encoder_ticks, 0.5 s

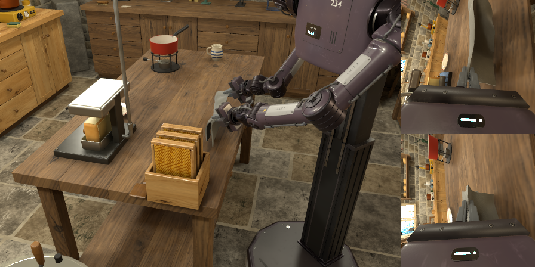R joints -56 12 -3 110 70 -27 -66, 123 -500 948, 16 -86 -49, -40 40 -83, 5. L joints 44 -7 -111 67 3 -6 -16, 290 -334 947, 7 -88 -46, -41 40 -82, 5. Torso joints 927. Camera 1003 752 1681, -43 -73 -53, -86 51 0
1412,2188,2010,3301,2841,1739,1292,5,2551,1971,783,2811,2079,1984,1866,5,927

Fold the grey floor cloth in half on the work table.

1438,2122,1945,3145,2852,1849,1380,0,2477,2019,710,2800,2175,2015,1821,3,928
